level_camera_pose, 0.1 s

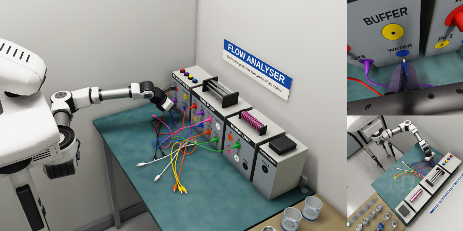R 17 963 1386, 61 71 35, 49 0 -87, 10. Base. Camera 1028, 0 58 81, 100 0 0
R504741597561571535549500413010 B500500500

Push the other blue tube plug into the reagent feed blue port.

R506740597560572535549501413000
